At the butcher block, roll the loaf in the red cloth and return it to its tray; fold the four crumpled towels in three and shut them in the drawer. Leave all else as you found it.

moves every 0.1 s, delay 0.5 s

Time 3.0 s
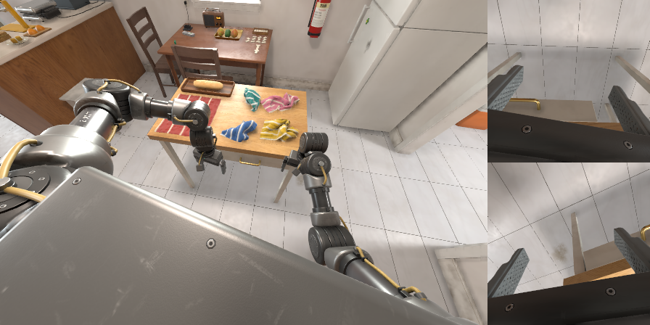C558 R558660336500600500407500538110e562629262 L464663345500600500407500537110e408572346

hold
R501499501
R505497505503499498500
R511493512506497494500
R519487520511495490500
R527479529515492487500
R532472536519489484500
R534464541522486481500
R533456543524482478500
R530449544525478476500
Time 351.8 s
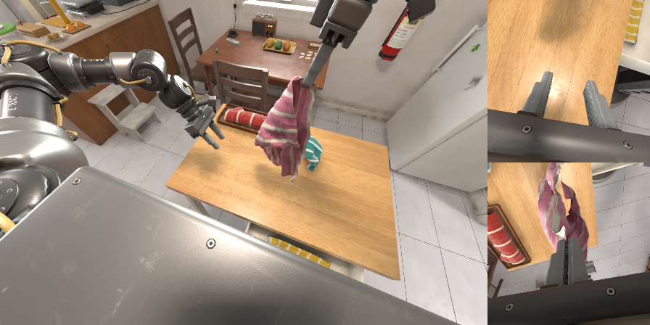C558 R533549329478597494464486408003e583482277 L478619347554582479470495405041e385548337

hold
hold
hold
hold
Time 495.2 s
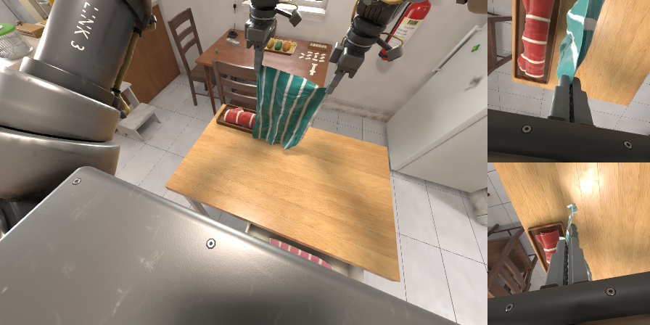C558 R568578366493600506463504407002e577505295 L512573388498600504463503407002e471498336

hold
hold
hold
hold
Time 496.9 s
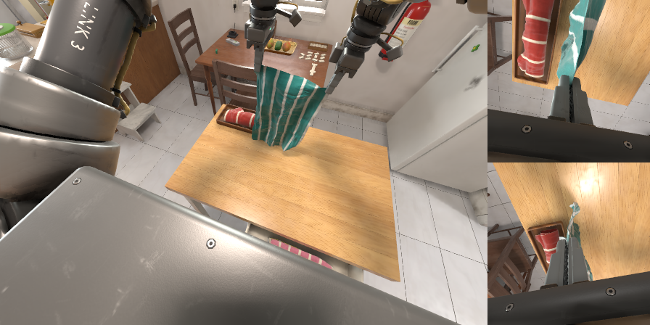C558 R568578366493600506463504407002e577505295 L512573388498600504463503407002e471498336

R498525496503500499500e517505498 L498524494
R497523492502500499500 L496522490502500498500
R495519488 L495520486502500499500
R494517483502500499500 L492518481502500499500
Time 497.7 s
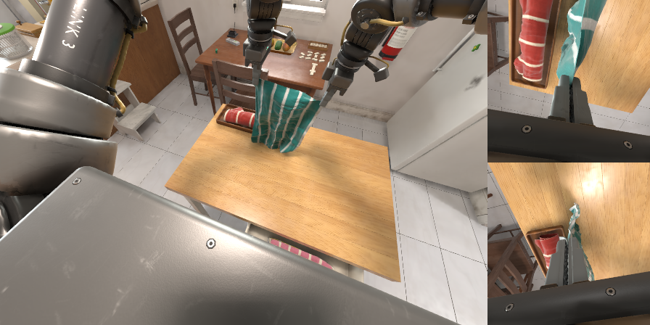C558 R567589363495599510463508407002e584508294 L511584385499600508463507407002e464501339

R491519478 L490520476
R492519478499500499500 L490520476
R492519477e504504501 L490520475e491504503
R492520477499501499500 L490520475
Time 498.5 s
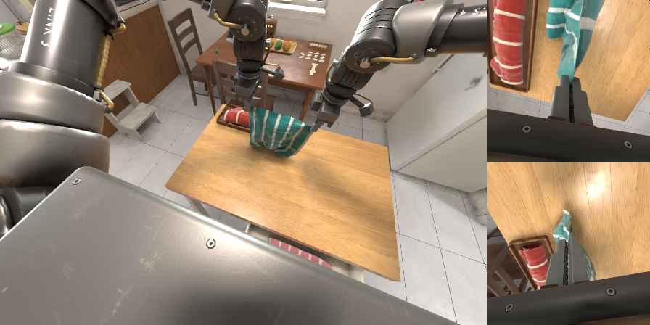C558 R560603348498599512463511408002e595511292 L504598367501599511463510408002e449505344

R490524475 L489525473
R490524475499500499500 L489525473499500501500
R490525474499500499500e494513507 L489526472
R490526473499500499500 L489528472499501501500
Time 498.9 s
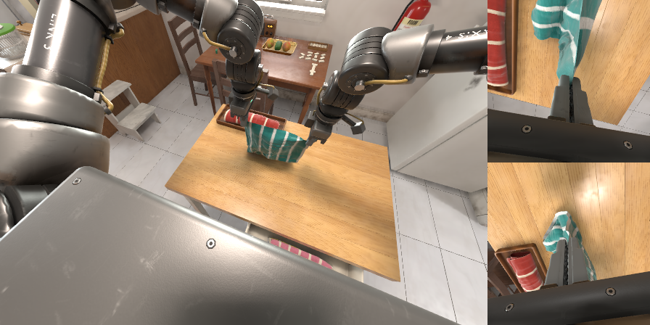C558 R557611339500599511463510408002e597513293 L500607357501599511463510408002e446507346

R489527473498500499500 L489529471
R489526473 L489529472499500500500
R490526474 L490528472499500500500e509520506
R491525475499500500500 L490527473498500500500e512520504
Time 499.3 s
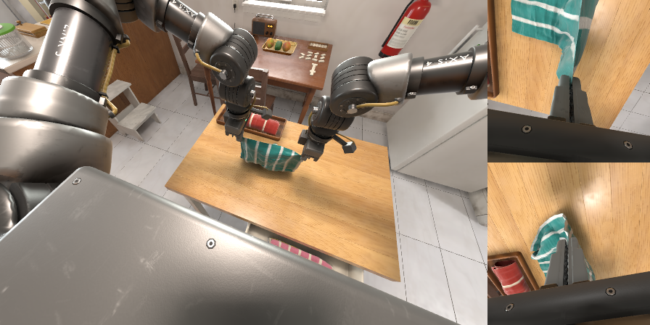C558 R553621329501600510463510408002e597518295 L496616347500599510463509407002e445512348

R491525475498500500500 L490527474e508528506
R490524475498500500500 L490526474498500501500e505536507
R490524476498500500500 L489527475498500501500e505537506
R490524476498500501500 L489526475498500501500
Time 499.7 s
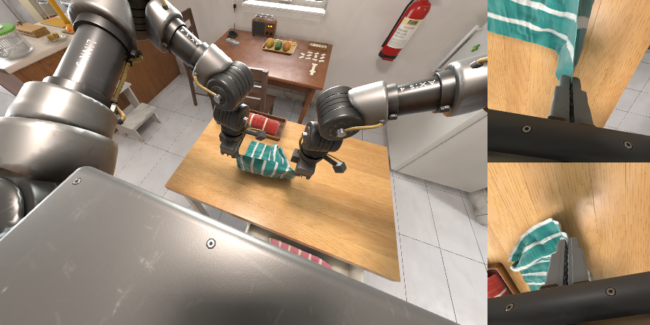C558 R549631319502600508463508407002e595525298 L492628336500600509463508407002e448520351

R491524476498500501500 L490526475498500501500
R491523476497500501500 L491525475498500501500
R492522477e489520505 L492524476497500501500e506533502
R492520479497500501500 L491522478e499538501
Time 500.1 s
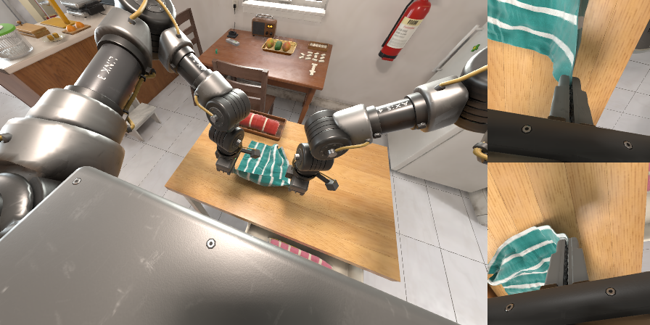C558 R545640309502600506463506407002e592532301 L488638327499600507463506407002e451531354

R492519481 L491521481498500501500
R492517483497501501500 L492520482498500501500
R494516483 L494518483498500501500
R495516484498500501500 L495517483498500501500
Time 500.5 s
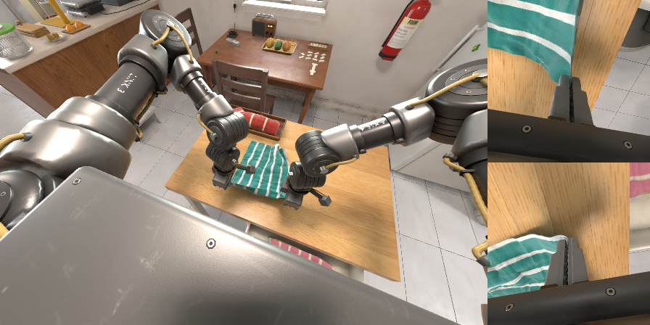C558 R541649300501600503463503407002e589541303 L484648317498600504463503407002e455542355

R494516484498500501500 L495516484
R494514487498500501500 L494515486498500501500
R495512488498500501500 L494513488498500500500
R497509491 L496510491498500500500
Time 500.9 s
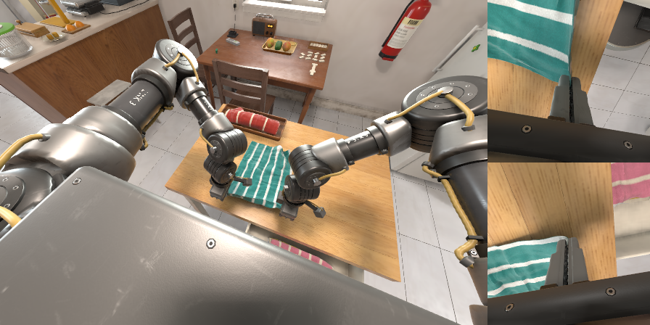C558 R539657293500600499463500407002e586548304 L481656310496600501463499407002e456555354

R498506493498500501500 L498507493498501500500
R499503496 L499503496
L500501498499500501500
hold
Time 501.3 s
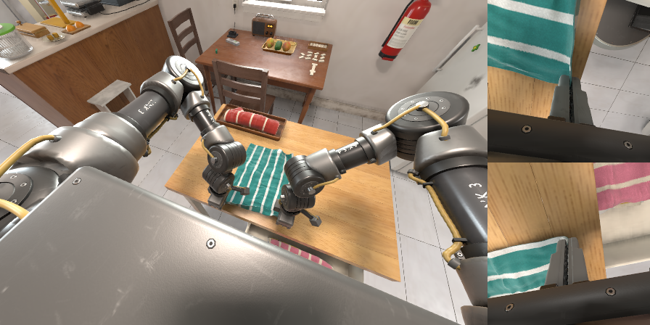C558 R536663287499600497463496407002e584557304 L479663303495600498463497407002e457565353

hold
hold
hold
hold
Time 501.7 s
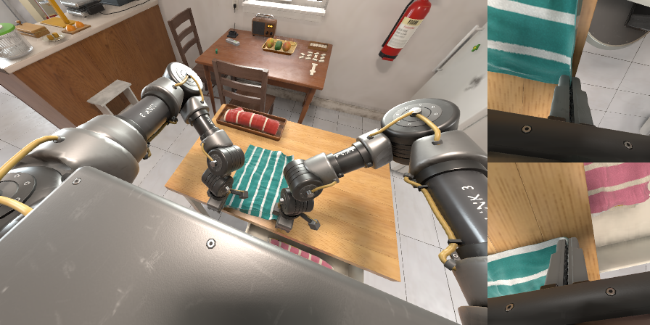C558 R536665285498600495463495407002e584559304 L478664302495600496463495407002e456567353

R501494502 L500492502
R501488504499500500500 L501484504499500500500
R502484506 L503480507498500500500
R503485507498500501500 L504481509498500501500
R503487509498500501500 L505483512498500501500
R504488511498500501500e508484499 L505483514498500501500
R505489513498500501500 L507484517497500501500
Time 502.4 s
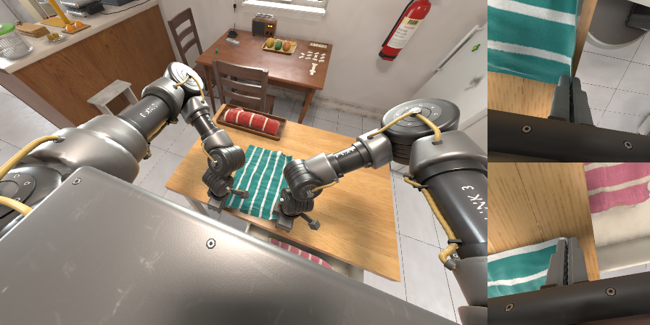C558 R536664286498600495463495407002e585558304 L478664302495600496463494407002e456566353

R506489516497500501500 L508484520497500501500
R508490519 L509485524496500502500e489477502
R509491521498501501500 L511486528496500502500
R510493523498501501500 L512489530496500502500
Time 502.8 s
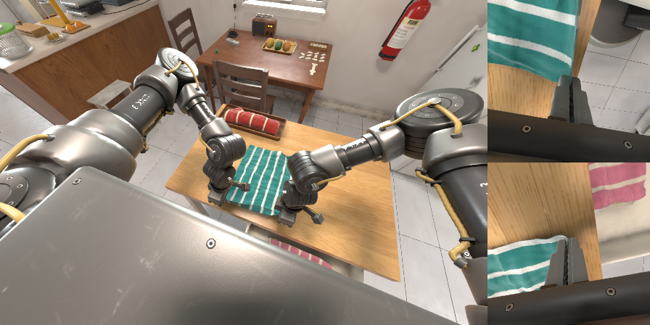C558 R537658288497600493463493407002e587553303 L479656305494600494463492407002e454558354

R509495523497500501500 L512492529496500501500
R508498522 L511497528496500501500
R508501521 L511501528496500501500
R508503520 L511505527496500502500
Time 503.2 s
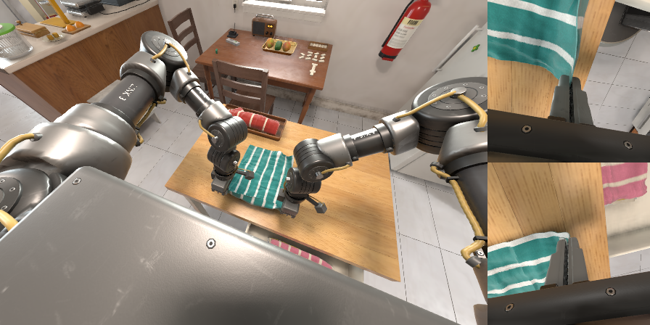C558 R539654294496599490463489408002e591548303 L482650313492599490464488408002e450550355

R508505519e499499501 L510508526496500502500
R508506517 L510510523496500502500
R507507516 L509511522496500501500
R506508514501500500500 L507511519497500501500
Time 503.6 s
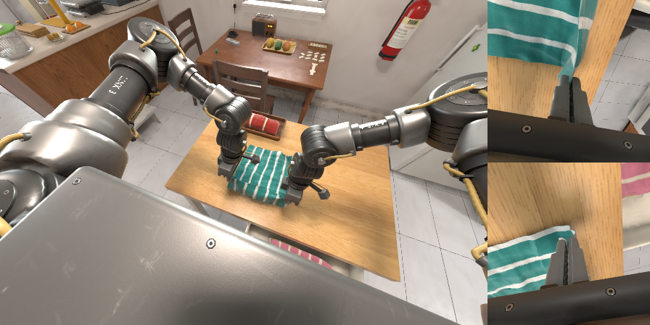C558 R542652303495599487463486408002e593545302 L487647324490598484464482408002e447545355

R505509513502500499500 L506511518497500501500
R504510512 L506513515497500501500
R504510511502500499500 L506514514497500501500
R504510510 L505514512497500501500
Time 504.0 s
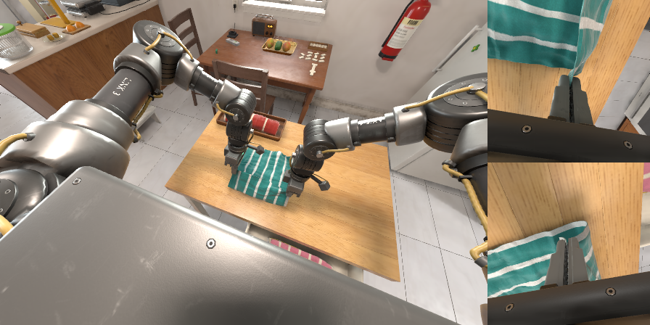C558 R545654310495599487463486408002e593546302 L491650334488597479465476410002e450547355

R503510508502500500500 L504514510497500502500
R502510506502501500500 L503513508
R502510505502500499500 L503513507498501501500
R502510504502500499500 L503513507498500501500
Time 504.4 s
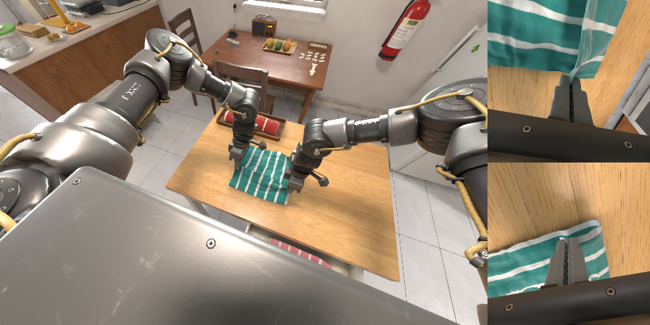C558 R548658315496599488463488408002e592549302 L493655341486596474465471411002e454551355

R501509504503500499500 L502512505497500501500
R501507503503500499500e503511499 L502509504497500501500e506513496
R501505502502500499500e504511498 L501507502e504512498
R501503501 Le502508499
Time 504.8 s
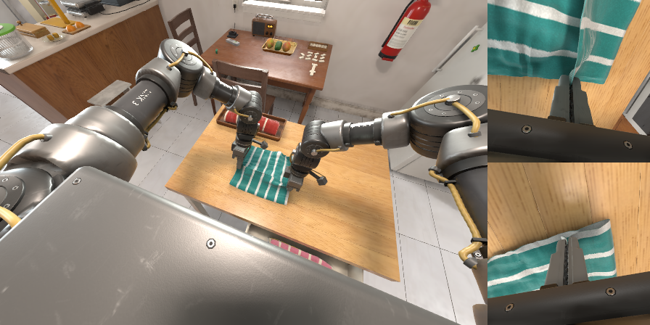C558 R549662319496599491463490408002e592552302 L495660345485594471466467412002e459555354

hold
L500500500499500500500
hold
hold
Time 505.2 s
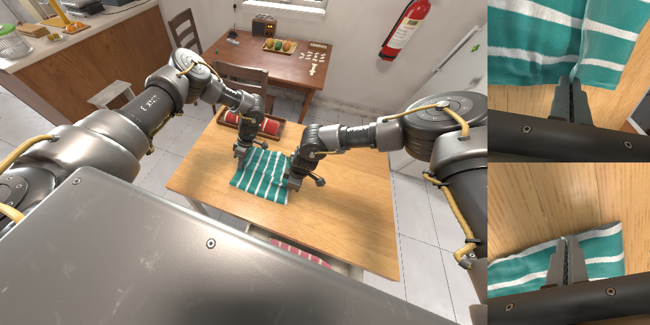C558 R549665320497600494463494407002e591555302 L496665347483593468466464413002e463560352

hold
R500503500501500500500
R500506499502500499500e503510498
R500508499503500499500e503514498
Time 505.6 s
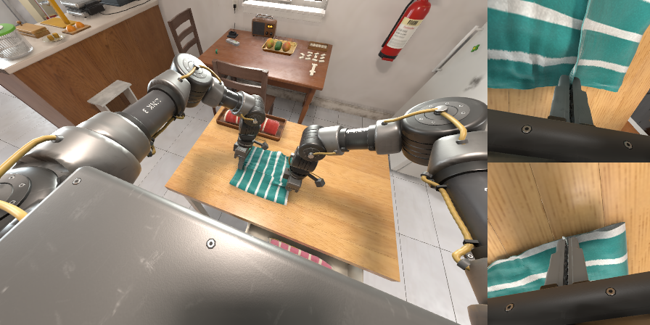C558 R550666321498600495463494407002e592557302 L496666348483593467466463414002e464562352

R500507499503501499500e504514497 L500500501500500500510
R500505500503501499500 L500500501501500500508
R501503501502500499510 L500500500502500500516
R501502502501500499507 L500500499502500499500
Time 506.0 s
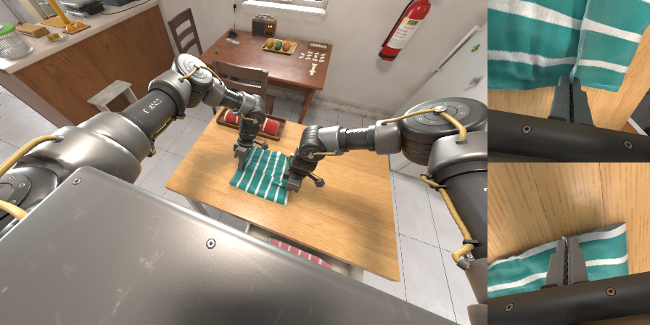C558 R550667321498600496463496407002e592558301 L496666348483593466466462414002e464562352

R501502503501500500513 L500500500503500499500
R502502505 L500501501507500497500
R503502505500500500520 L501501501511500496500
R503502505 L500501500514500494500
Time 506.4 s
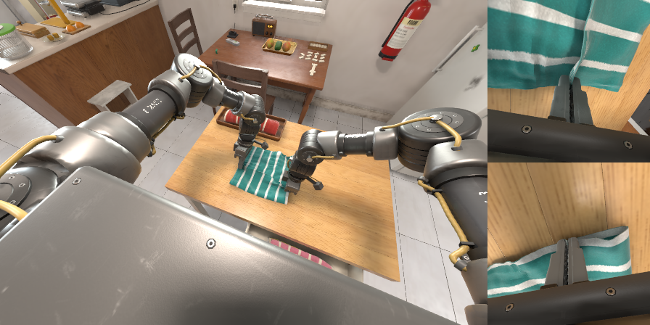C558 R550669321500600500463500407002e593561301 L496666348483593467466464413002e463562352

R501502503499500500510 L500501500515500494500
R502502503500500500500 L500501500515500494500
R502502504500500500507 L501501502514500494500
R503502504 L502500503511500495500
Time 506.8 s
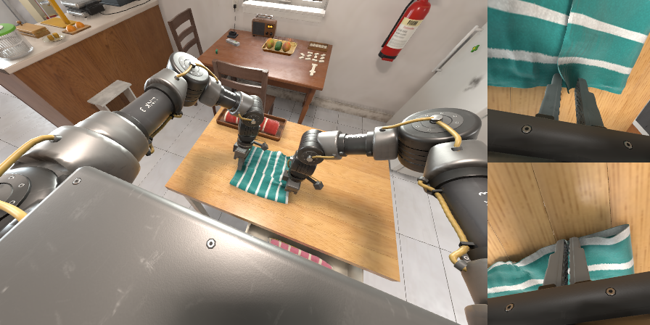C558 R550669323500600501463500407019e593561301 L496666348486596475465472411018e459560353

R502502504 L502500505508500497500
L503500507506501498500
L503501509505501498500
L504501510505500498500
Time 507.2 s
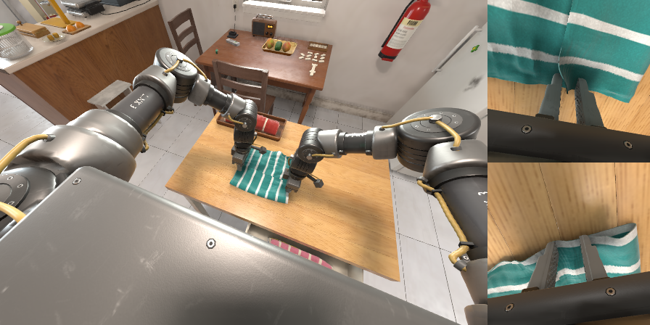C558 R551669324500600500463500407035e593561301 L497667348493599492464490407018e454559354

R501501501 L504501511505500498500
R501499501 L504500510504500499500
R501496501 L504499510
R501491501 L505498510
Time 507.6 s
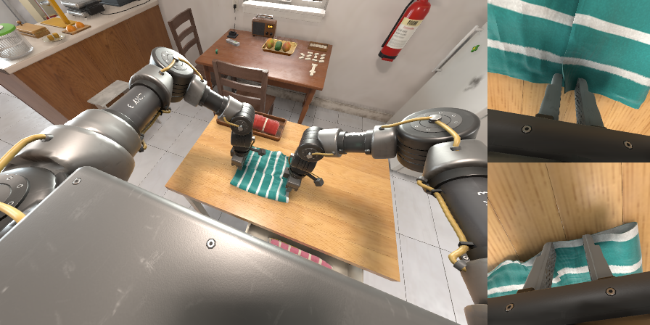C558 R551669325500600500463500407036e593561301 L497667351498600504463503407018e452559355

R501487501 L505498511
R500485502 L505497512
R500486503 L504497513500500499503
R501488506 L505496514499500499500
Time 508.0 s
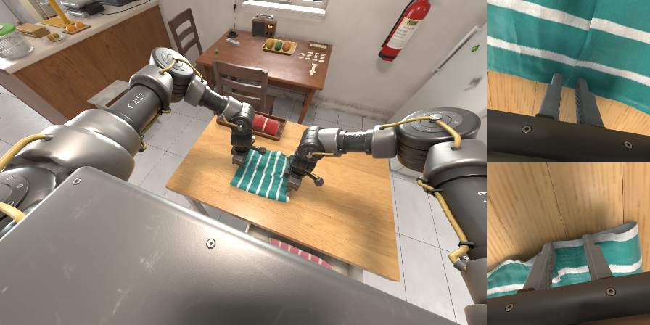C558 R551669325500600500463500407036e593561301 L499667354500600509463508408018e452559354

R502490509501500501500 L506496514498500500505
R503491516501500502500 L508495515497500500500
R505491523501500503497 L508494516497500500500
R507492530501500503500 L509493518497500500500
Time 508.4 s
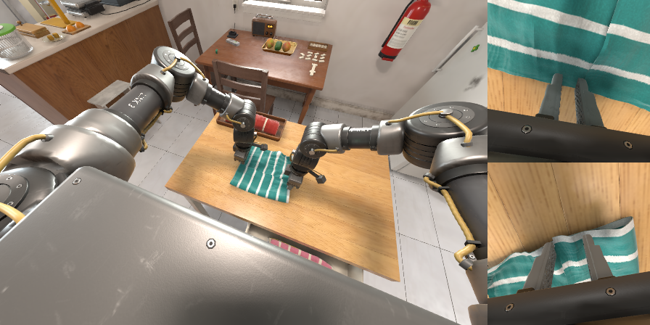C558 R552664326500600500463500407036e594558301 L501666358500600509463508408018e453559354

R508492535501500503500 L509492520497500500505
R509493541501500502500e486497505 L510491521
R509493545501500502500e480498506 L511490522498500500500
R510493550502500502500e474501507 L512489523497500500500
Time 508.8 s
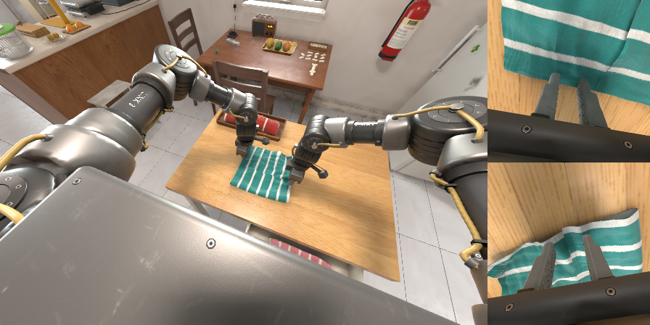C558 R553660330498600501463500407036e595555301 L503664364500600506463506407024e454558354

R511494549502500502500 L511490523497500500500
R508496534501500502500 L508493516
R503499514 L503498506500500500503
L500499501
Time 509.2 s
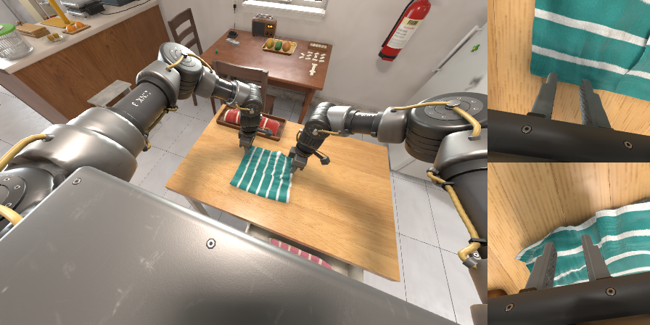C558 R556657344495600502463500407033e592554302 L507661371500600503463503407029e458556354

hold
hold
hold
hold
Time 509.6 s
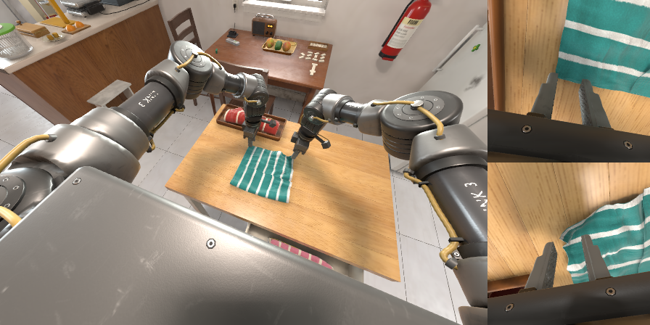C558 R559655360492600503463499407033e582555304 L510658379500600499463500407029e465555352

hold
R500506501 L500506500
R501513502 L500512501
R501519502e491521500 L501516501
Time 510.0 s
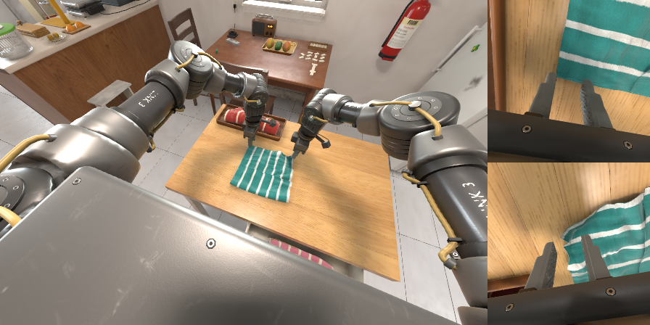C558 R559655360492600503463500407033e581556305 L510657379500600500463500407032e465555353

R501518502 L501514502
R500517501 L501514501499500500500
R501514501 L500512501
R501512501500500501500 L500511501
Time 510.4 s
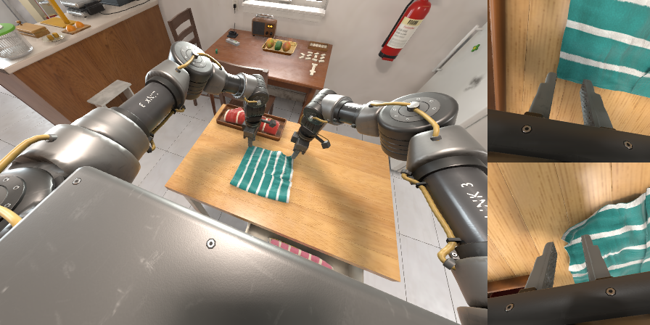C558 R559656360492600503463500407033e581556305 L510659379500600500463500407032e465555353

R500511501 L500509501
R500510501 L501508501
R500509501 L501507501500500501500
R501507501 L500506500
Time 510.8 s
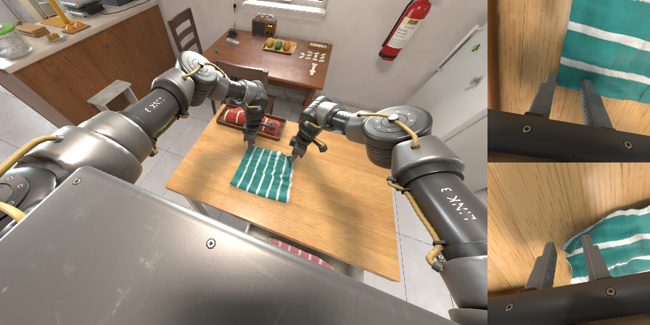C558 R559663361492600503463500407033e578563304 L511664379500600499463499407032e467560351

R500505501500500501500 L500505500
R500504500500500501497 L500503500
R500503500500500500509 L500503500
R500503500500500500500
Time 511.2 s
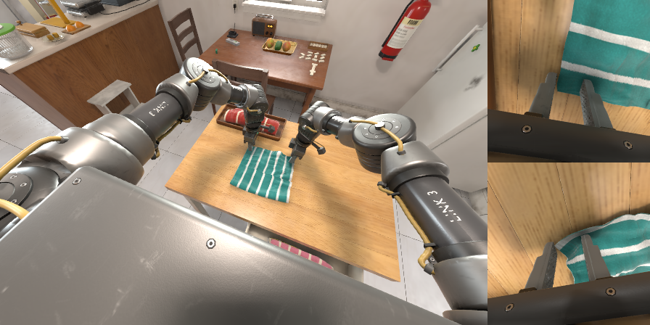C558 R560668361491600503463499407033e575568304 L511668380500600499463499407032e469563350

R500504501500500500497 L500503500499500500494
R500503500
R499503499499500500494 L500503499499500500489
R499503498 L500503499
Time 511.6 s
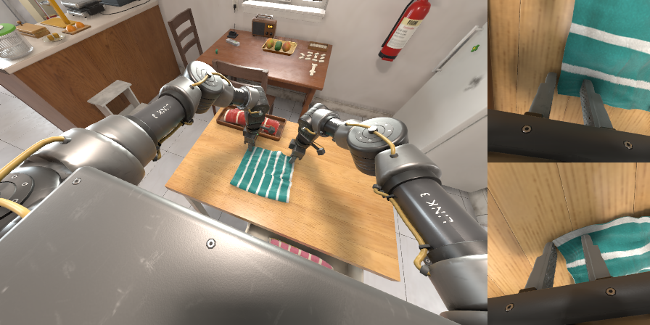C557 R560669362490599503463499407032e573570304 L511669381499600499463499407032e471565350

R499503499499500501495 L499503499499500500495
R499503498 L499503498
R500503499499500501495 L499503498499500500495
R499503498 L499503498499500501500
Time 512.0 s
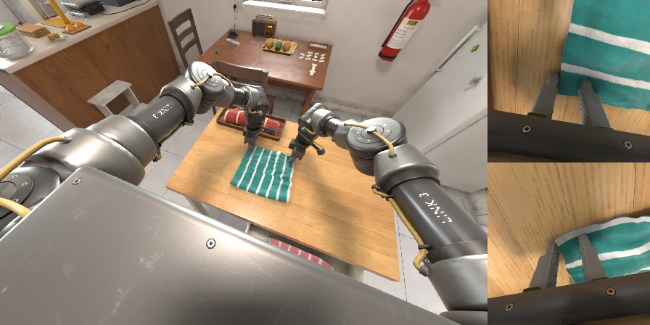C557 R560669362490599502463498407022e573570304 L511669380499600498463498407021e471565350

R499503498499500500496 L499503498499500501497
R499503497499500500500 L499503498498500501500
R499503498498499501495 L500503498498500500495
R499503497 L499503498
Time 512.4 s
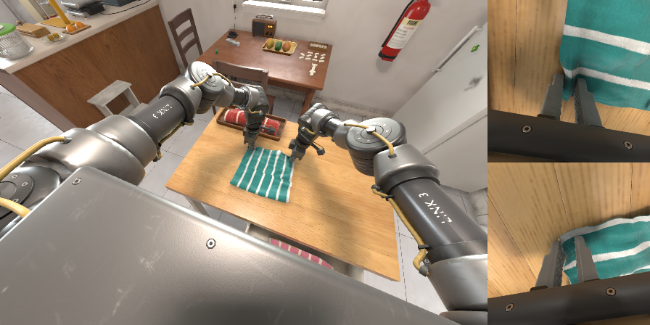C557 R560669361489599501463497407013e573570304 L511669380499600497463497407011e471565350

L499503498499500500500
R499504497499500500500 L499503498
hold
hold
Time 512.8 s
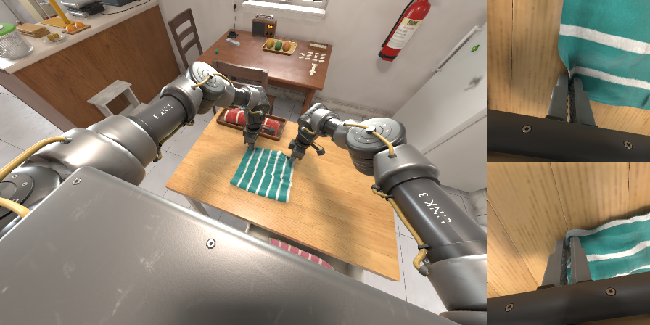C557 R559669360489599500463496407002e573570304 L510669379498600495463495407003e472565350

hold
hold
hold
hold
R500501498 L499500499500500500500
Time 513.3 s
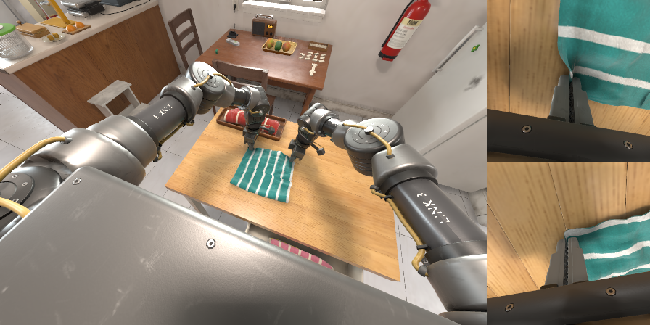C558 R559669360489599499464495407002e572571304 L510669379498600495463494407002e472565350

R500497498501501500500 L499496499501500500500
R501494499 L499493499502500499500
R501490499502500499500 L500489499502500499500
R502487498502500499500 L499488497502500499500
R501486497502500499500 L498486497502500499500
R501485496502500499500 L498486496502500499500
R500483494503500499500 L497485495502500499500
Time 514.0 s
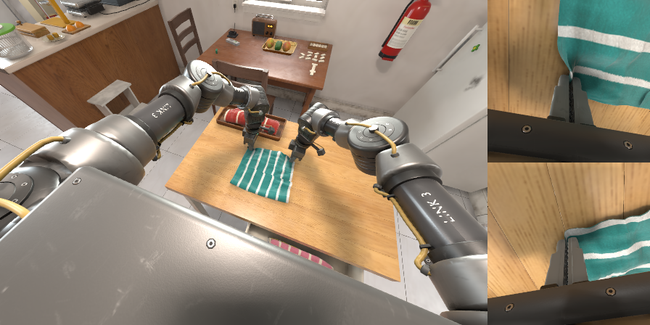C558 R559668359489599500463496407002e575569303 L510668378498600496463495407002e470563350

R500481491503500498500 L496483492503500499500
R499480488503500498500 L495481489503500499500
R497480485503500498500 L495481486503500498500
R496481483503500498500 L493483485503500498500
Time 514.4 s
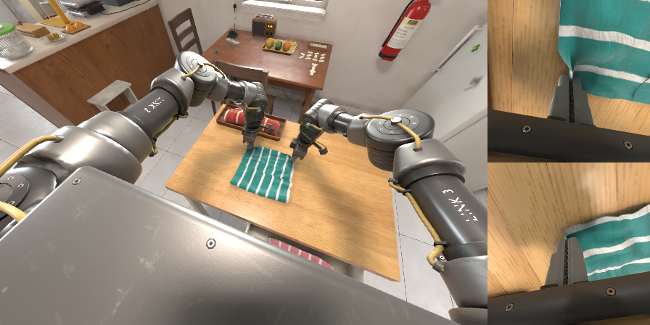C558 R560664359490599502463498407002e580565304 L509664377499600498463498407002e467560352

R495483480503500498500 L493485482504500498500
R494485478503500497500 L492486479504500499500
R492486474504501497500 L490487476505500499500
R491487471504501496500e510484496 L489488473505500498500
